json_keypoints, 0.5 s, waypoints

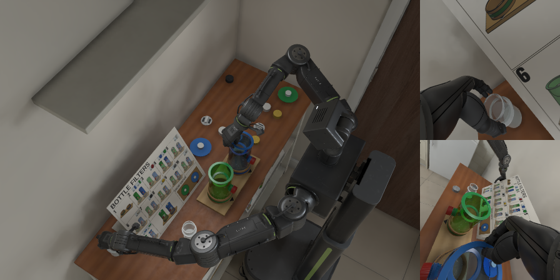R 410 15 229, -3 -13 -99, 50 86 -13, 0, tips 12 30 104, 19 40 105, 5 41 104, -9 36 47, -18 35 43. L 617 564 92, 0 0 -100, -99 -12 0, 61, tips 13 -3 105, 20 -76 106, 5 -76 105, -8 -34 56, -18 -33 50. Base. Camera 21 826 1704, 28 -45 -85, -85 -53 0
{"right": {"points": [413.3, 30.0, 348.1, 404.7, 6.0, 230.4, 414.7, 23.1, 227.9], "thumb": [12.4, 29.8, 104.0], "index": [19.1, 40.1, 104.8], "middle": [4.8, 41.2, 103.6], "ring": [-8.9, 36.1, 47.3], "little": [-18.4, 35.0, 43.1]}, "left": {"points": [617.1, 564.2, 211.6, 577.1, 559.2, 91.5, 657.5, 568.9, 91.7], "thumb": [12.5, -2.5, 104.5], "index": [19.9, -76.0, 105.6], "middle": [4.9, -76.2, 105.0], "ring": [-8.2, -33.5, 55.6], "little": [-18.2, -32.8, 50.1]}, "base": [0.0, 0.0, 0.000]}

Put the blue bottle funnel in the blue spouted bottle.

{"right": {"points": [412.4, 28.4, 328.3, 403.8, 4.6, 210.6, 413.9, 21.7, 208.1], "thumb": [15.7, 41.6, 99.9], "index": [18.1, 36.0, 103.1], "middle": [4.6, 39.0, 102.5], "ring": [-9.1, 36.3, 47.2], "little": [-18.1, 35.1, 43.1]}, "left": {"points": [617.1, 564.4, 211.6, 577.3, 559.4, 91.5, 657.4, 569.1, 91.6], "thumb": [12.7, -2.4, 104.5], "index": [19.9, -75.6, 105.8], "middle": [4.9, -76.4, 105.1], "ring": [-8.2, -33.6, 55.9], "little": [-17.5, -32.9, 50.0]}, "base": [-0.1, 0.0, 0.000]}
